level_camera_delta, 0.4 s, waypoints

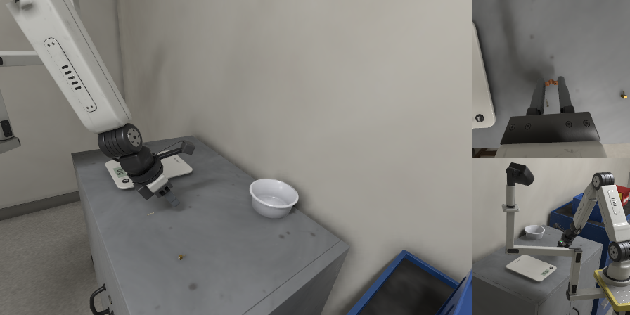R -114 347 467, 41 86 32, 62 0 -79, 20. Camera 389, 5 43 90, 99 -11 0

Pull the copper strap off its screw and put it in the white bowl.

R654462530487500517496
